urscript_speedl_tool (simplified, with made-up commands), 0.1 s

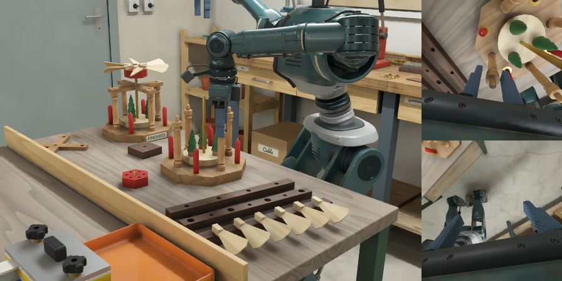R -30 140 1818, 0 100 0, -28 0 96, 110. L 28 367 1180, 0 100 0, 17 0 99, 34. Base. Camera 500, 0 32 95, 100 -1 0

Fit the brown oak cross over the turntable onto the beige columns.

right: speedl(in_tool([0.000, 0.000, 0.000, 0.00, 0.00, 0.00]), a=5)
right: rq_move(0)
left: speedl(in_tool([0.000, 0.000, -0.187, 0.00, 0.00, 0.00]), a=5)
left: rq_move(176)
set_base([0.000, 0.000, 0.00])
